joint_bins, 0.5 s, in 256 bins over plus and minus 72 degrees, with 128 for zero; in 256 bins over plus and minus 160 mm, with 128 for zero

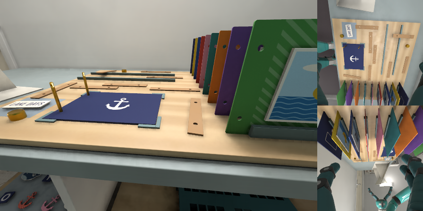R joints 125 70 -80 58 -36 92 14, 606 -207 1020, -11 69 -71, -99 -14 1, 118, tips 0 -68 146, 12 67 147, -12 66 147. L joints 154 83 -94 97 -62 109 54, 468 284 1072, -2 7 -100, 99 13 -1, 126, tips 0 96 131, 12 -95 133, -12 -95 133. Torso joints 344. Base. Head 13 25. Camera 180 21 897, 88 21 -42, 23 -97 0

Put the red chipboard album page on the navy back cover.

115 131 128 138 127 115 122 168 128 136 128 128 114 128 128 114 128 128 128 128 128 128 128 127 255 128 122 132 128 133 132 128 133 132 128 128 128 128 128 128
